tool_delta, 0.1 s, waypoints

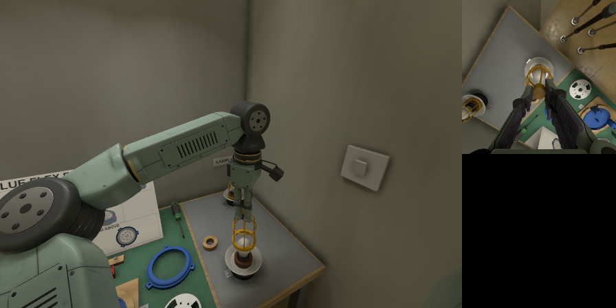R 38 316 382, 0 100 0, -42 0 -91, 21. Base. Camera 534, 0 37 93, 100 0 0

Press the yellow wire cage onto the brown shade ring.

R500500539500500501491 B500499500
